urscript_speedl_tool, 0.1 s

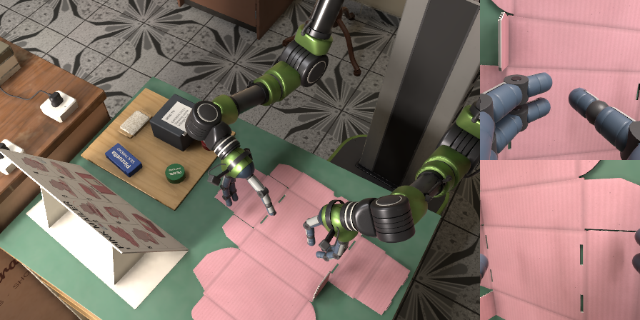R -17 1088 592, 25 85 -47, -71 49 50, 120, tips 0 -69 146, 12 68 147, -12 68 146. L 137 1072 472, -31 95 -5, -74 -21 64, 14, tips 0 16 145, 12 -15 147, -12 -15 146. Base. Camera 1989, -3 83 55, 100 4 0

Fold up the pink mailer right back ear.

speedl(in_tool([0.009, 0.004, -0.006, 0.05, -0.02, 0.04]), a=5) # right
rq_move(13) # right
set_thumb([0.000, 0.000, 0.000]) # right
set_index([0.000, 0.000, 0.000]) # right
set_middle([0.000, 0.000, 0.000]) # right
speedl(in_tool([-0.119, 0.032, -0.044, 0.61, 0.05, 0.13]), a=5) # left
rq_move(227) # left
set_thumb([0.000, 0.000, 0.000]) # left
set_index([0.000, 0.000, 0.000]) # left
set_middle([0.000, 0.000, 0.000]) # left
set_base([0.000, 0.000, 0.00])
